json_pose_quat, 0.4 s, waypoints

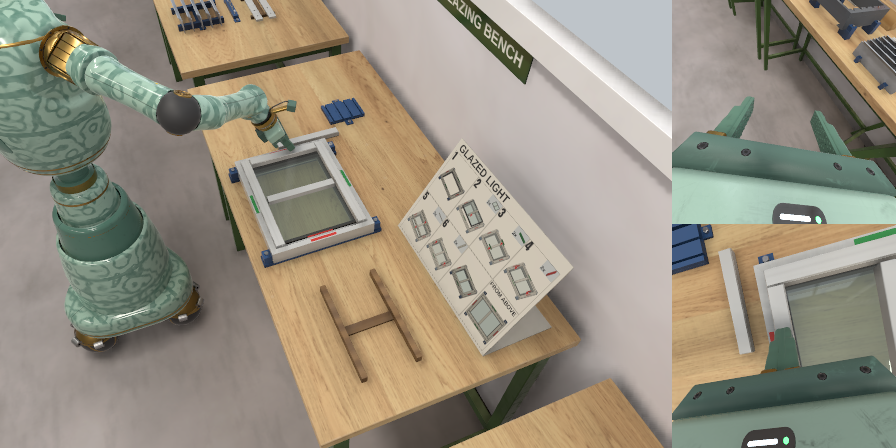R 405 -551 938, 41 -23 -88, -50 -87 0, 0. L 341 506 1005, 74 35 -58, 42 -91 -2, 80. Base. Camera -462 -1409 2017, 51 40 -76, 62 -78 0
{"right": {"position": [0.405, -0.551, 0.938], "rotation": [0.062, 0.937, -0.249, 0.236], "gripper": 0.000}, "left": {"position": [0.341, 0.506, 1.005], "rotation": [0.105, -0.869, -0.186, -0.447], "gripper": 0.080}, "base": [0.000, 0.000, 0.000]}

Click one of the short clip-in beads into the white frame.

{"right": {"position": [0.405, -0.551, 0.930]}}
